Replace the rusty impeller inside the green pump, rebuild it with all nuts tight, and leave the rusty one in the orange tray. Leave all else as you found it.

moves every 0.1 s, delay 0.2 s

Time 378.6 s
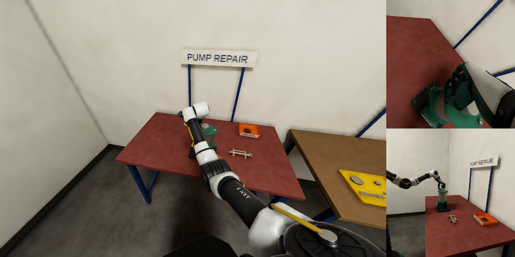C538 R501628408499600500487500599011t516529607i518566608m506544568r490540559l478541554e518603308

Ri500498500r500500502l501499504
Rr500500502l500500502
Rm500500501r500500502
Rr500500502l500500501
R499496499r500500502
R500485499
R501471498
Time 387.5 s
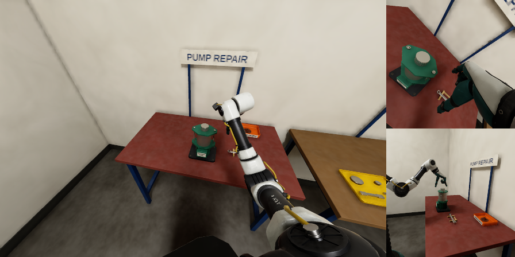C538 R547606386500600501502499600070t515489623i515603624m506544574r490541566l479539560e564609302

R506493491500501500500
hold
hold
R499498499
hold
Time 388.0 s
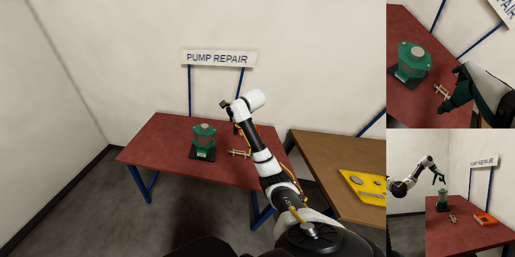C538 R551602381500600500505500600070t515488623i515603624m506544574r490541566l479539560e570607300

hold
hold
hold
hold
hold
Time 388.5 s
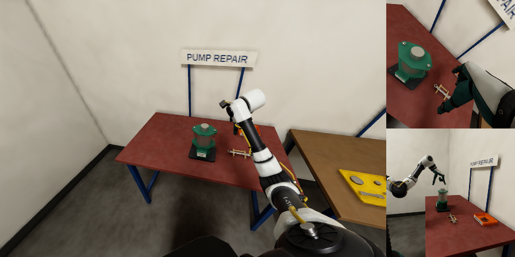C538 R551602381500600500505500600070t515488623i515603624m506544574r490541566l479539560e571607300

hold
hold
hold
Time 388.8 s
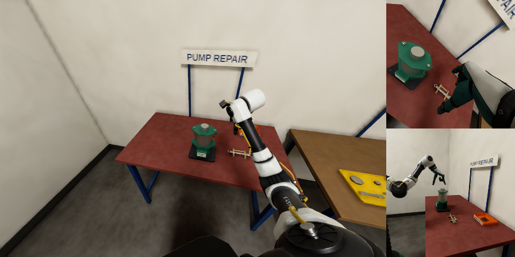C538 R551602381500600500505500600070t515488623i515603624m506544574r490541566l479539560e571607300

hold
hold
hold
hold
hold
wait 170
done
